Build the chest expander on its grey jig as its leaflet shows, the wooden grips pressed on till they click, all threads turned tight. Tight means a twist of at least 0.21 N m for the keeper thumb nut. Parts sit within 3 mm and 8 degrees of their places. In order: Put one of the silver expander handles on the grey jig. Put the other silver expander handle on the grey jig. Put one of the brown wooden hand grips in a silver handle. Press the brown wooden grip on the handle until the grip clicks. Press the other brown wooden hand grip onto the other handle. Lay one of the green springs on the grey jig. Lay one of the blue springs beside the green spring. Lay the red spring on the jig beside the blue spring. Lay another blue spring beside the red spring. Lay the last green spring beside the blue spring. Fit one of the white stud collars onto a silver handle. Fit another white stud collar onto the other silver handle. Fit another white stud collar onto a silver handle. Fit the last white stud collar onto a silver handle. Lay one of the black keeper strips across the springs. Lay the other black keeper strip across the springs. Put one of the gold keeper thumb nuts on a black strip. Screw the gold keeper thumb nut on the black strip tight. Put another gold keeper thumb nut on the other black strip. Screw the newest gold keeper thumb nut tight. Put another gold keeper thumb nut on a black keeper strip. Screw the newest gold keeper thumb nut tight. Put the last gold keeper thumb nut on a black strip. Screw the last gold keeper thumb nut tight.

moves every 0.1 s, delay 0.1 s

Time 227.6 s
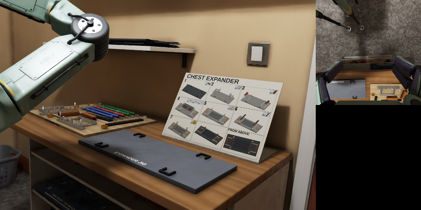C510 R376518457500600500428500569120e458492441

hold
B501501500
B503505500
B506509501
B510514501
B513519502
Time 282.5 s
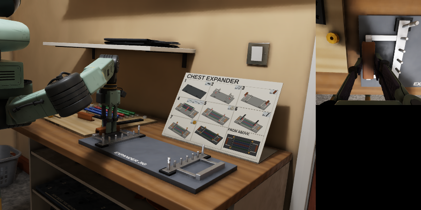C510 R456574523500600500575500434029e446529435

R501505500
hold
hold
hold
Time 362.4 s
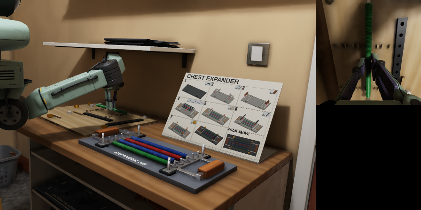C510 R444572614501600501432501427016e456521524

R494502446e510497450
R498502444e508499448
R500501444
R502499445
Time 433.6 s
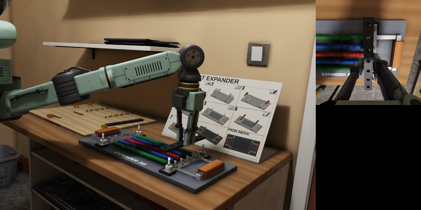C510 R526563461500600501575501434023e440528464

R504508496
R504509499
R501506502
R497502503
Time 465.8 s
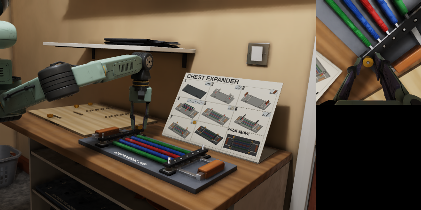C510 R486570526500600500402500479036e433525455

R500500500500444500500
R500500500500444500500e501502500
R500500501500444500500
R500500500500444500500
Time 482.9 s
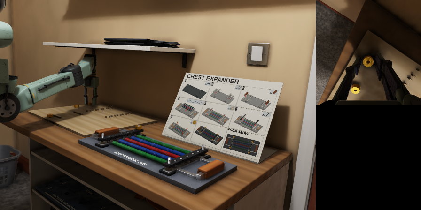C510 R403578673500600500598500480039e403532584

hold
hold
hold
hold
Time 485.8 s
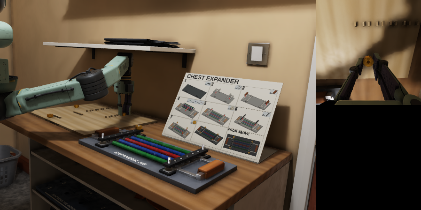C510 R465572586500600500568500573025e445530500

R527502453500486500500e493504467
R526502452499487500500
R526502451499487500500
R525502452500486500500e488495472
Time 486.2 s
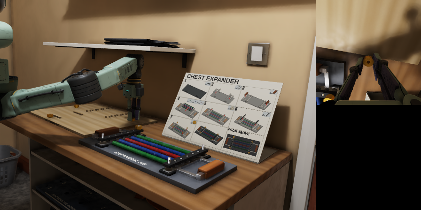C510 R478572566500600500552500585025e442531485

R525501451500485500500e486492473
R524499451500486500500
R524499450499486500500
R523498450499486499500
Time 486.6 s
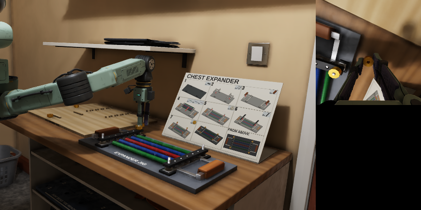C510 R489573545499600501533500594025e438531473

R522495450500486499500
R522491449500486500500
R521487450499486500500
R517485455499486499500
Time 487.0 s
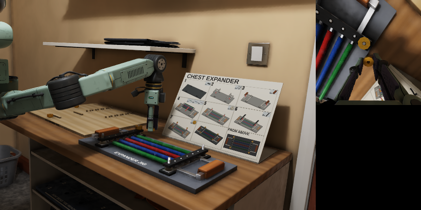C510 R500571523499600501512499599025e434532465

R513483460499486499500
R510483469500487500500
R506485482500490500500
R503489491499494500500
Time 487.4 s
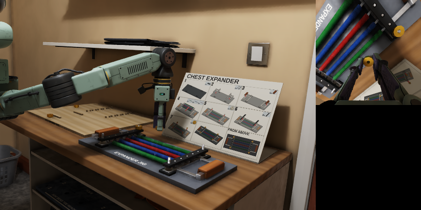C510 R507564506500600501492499600025e432530463

hold
hold
hold
R500500500
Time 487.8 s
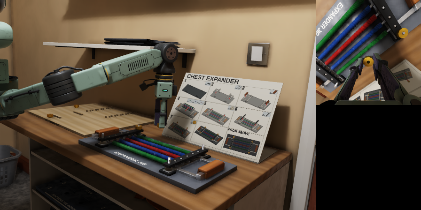C510 R508561504500600500487500599025e432528464

B500498500
B500493500
B500485500
B500478500
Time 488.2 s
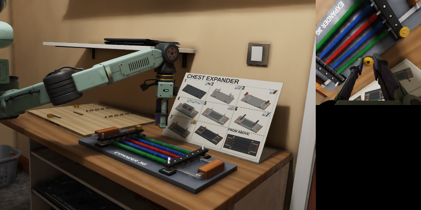C510 R509561503500600500487500599025e433528463

B500472500
B499467500
B499463500
B499461500
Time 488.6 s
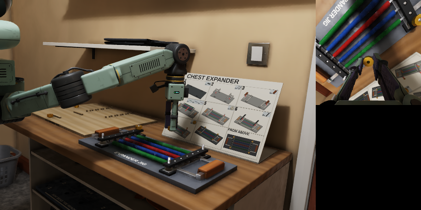C510 R519561494500600500487500599025e442528455

B500461500
B500463500
B500465500
B499469500
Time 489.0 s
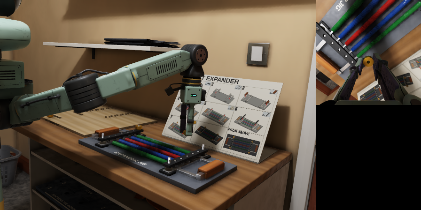C510 R531561483500600500487500599025e454528444

B499475499
B500482499
B500491500
hold
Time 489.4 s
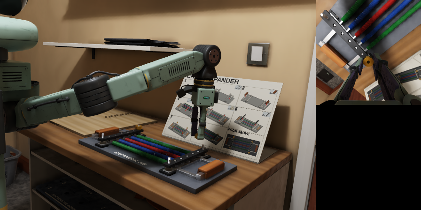C510 R539561476500600500487500599025e463528436

hold
hold
hold
hold
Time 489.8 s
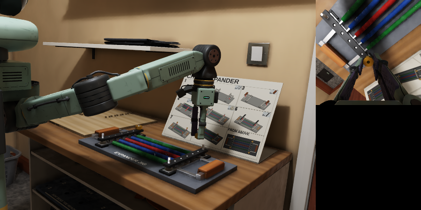C510 R539561476500600500487500599025e463528436

hold
R504502499500494500500
R508503499500488500500
R508504499500487500500
R506504499500489500500
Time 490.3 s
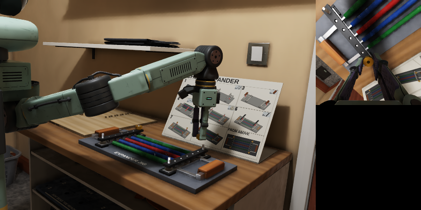C510 R540562476499600500478500598025e464529437

R505504499501492500500
R504504499500494499500
R503506500500497499500
R503508500500499500500
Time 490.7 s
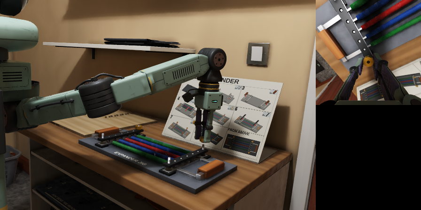C510 R543564475500600500465500594025e465530438

R501506501
R498503503
R496501501
R497501497
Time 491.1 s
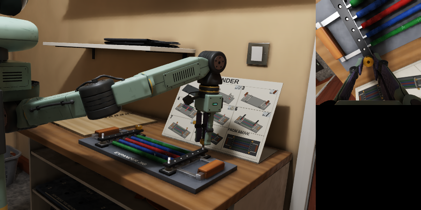C510 R543566476500600500465500593026e465531438

R500500496
R502501496
R501503498
R500506499
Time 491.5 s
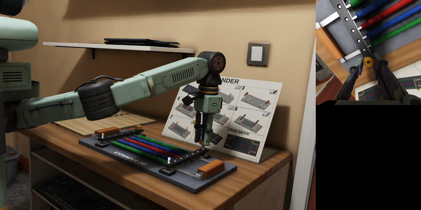C510 R543566476500600501464499593025e465532438

R500508500
R500508499500504500500
R500504499500523500500
R500501498500544500500
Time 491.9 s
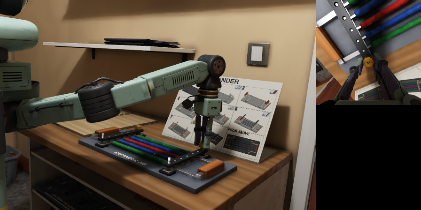C510 R543569476500600501467499594026e465533437

R500501499500554501500
R500501499499557501500
R499501499500557501500
R499501499500555501500
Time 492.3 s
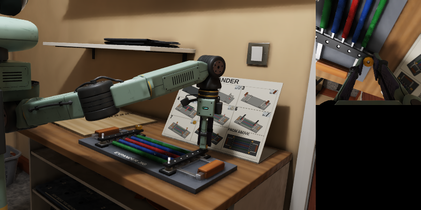C510 R543569476500600501539499592026e465532437

R499501499499556501500
R499501499499555501500
R499501500500556501500
R499501500500555501500
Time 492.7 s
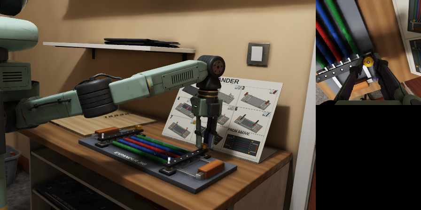C510 R543569476500600501594500533025e464530436

R499501500500555501500
R499502500500557501500
R500502500500556502500
R500502500500555502500
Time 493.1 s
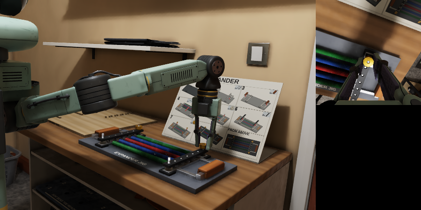C510 R542569476501600501588500452025e463528436

R500501501500556501500
R500501501500556501500
R500501500500556501500
R501501500500557500500
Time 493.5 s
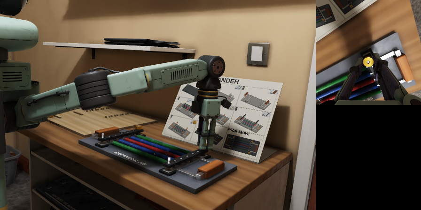C510 R542569476500600501524501403026e463525437

R501501500500556500500
R501501500500555501500
R501501500500555501500
R501501500499555500500
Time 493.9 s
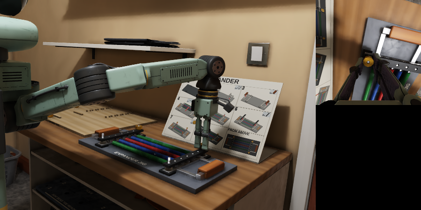C510 R542569476500600501443501418025e462522438

R501501500499555500500
R501501500500557501500e501503500
R501501499500556501500
R501501499500556501500e501501501
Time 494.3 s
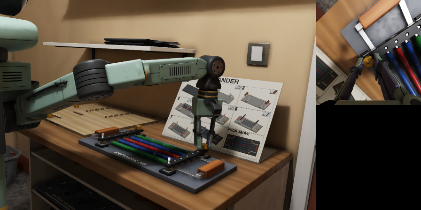C510 R542569476500600501401500487025e461520438

R501501499499555501500e501504500
R501501499499553501500
R500501499500532500500
R500501499500512500500
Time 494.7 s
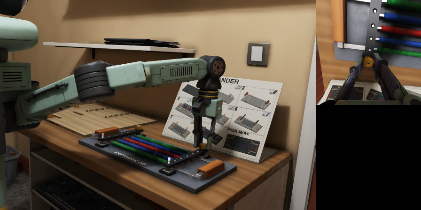C510 R543569476500600500423499564026e461521439

hold
hold
R500501499500476500510
R500501499500453500500
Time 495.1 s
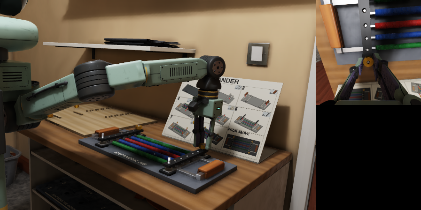C510 R543569476500600501430499571025e461520438

R500501499500444500500
R500500501500445500500
R500500501500444500500
R500500501500444499500
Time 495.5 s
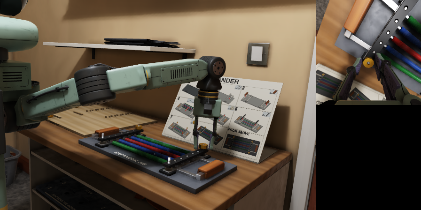C510 R543570475499600500400499504036e462523438

R500500500500443499500
R500500500500445500500
R500500501500444500500
R500500501501444500500
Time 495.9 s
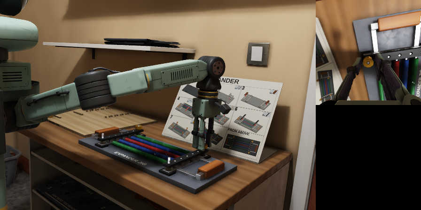C510 R543570476500600500430500429036e463526437

R499500500500445500500
R500500499500444500500
R500500500500445500500
R500500500500445500500
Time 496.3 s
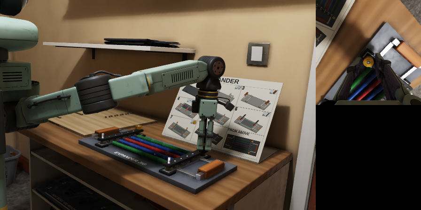C510 R542569476499600500507500400036e464528437

R499500500500444500500
R499500499501443500500
R500500499501444500500
R501500499500444499500
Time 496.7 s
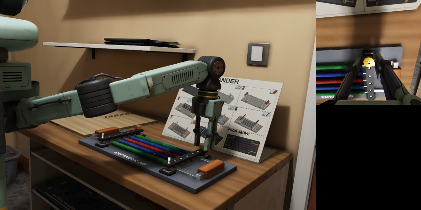C510 R542569476499600500578501438036e464530437

R500500500500445499500
R500500500500445500500
R500500500500445500500e499496501
R500500500500445500500
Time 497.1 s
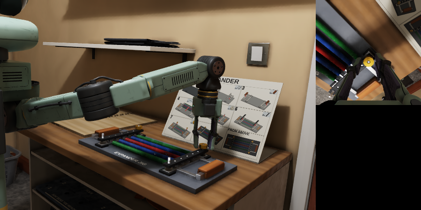C510 R542569475500600500599500517036e464532436

R500499499500445500500
R501500500500444500500
R501500500500444500500
R500500500500445500500
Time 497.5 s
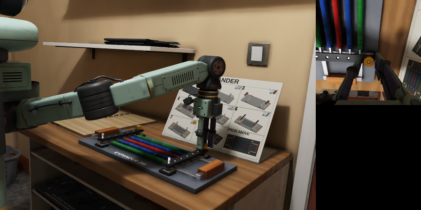C510 R543569475500600500553500585036e464532437

R500500500501444500500
R500500500501452500480
R500500500500491500500
R500500500499533500500
